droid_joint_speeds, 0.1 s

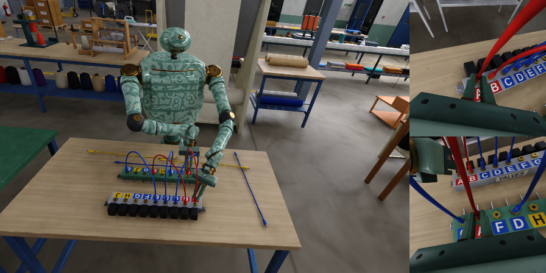R joints 68 3 -101 91 60 -117 151, 477 12 79, 69 -19 -70, -27 -96 0, 12. L joints 62 8 -63 49 75 -46 -4, 666 12 79, 49 -50 -71, -72 -70 -1, 11. Torso joints 405. Base. Camera 1302 -196 870, -78 27 -56, 26 96 9

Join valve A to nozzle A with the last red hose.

[-0.01, 0.01, -0.02, -0.04, -0.06, 0.08, -0.04, 1.00, -0.04, 0.01, -0.01, 0.02, -0.04, 0.04, 0.00, 1.00, 0.000, 0.000, 0.000, 0.00]
